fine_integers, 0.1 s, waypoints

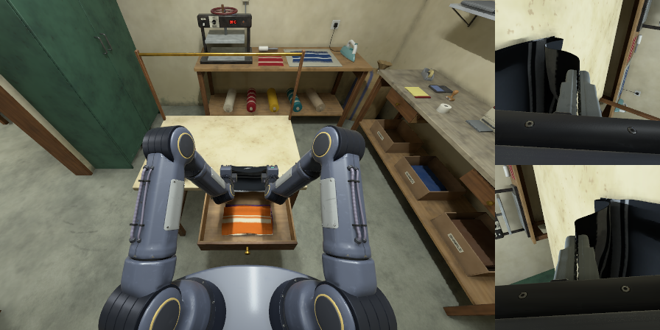R 613 -107 895, 89 0 -46, -46 0 -89, 2. L 613 92 894, 89 0 -46, 46 0 89, 2. Base. Head 0 50. Camera 51 0 1600, 64 0 -77, 0 -100 0
61327,-10657,89498,-15524,15457,-9453,198,61308,9206,89412,15495,15528,9427,192,0,0,0,3,8716

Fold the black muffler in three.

60560,-10657,88673,-15322,15256,-9650,22,60476,9189,88663,15294,15297,9629,0,5,0,0,16,8714
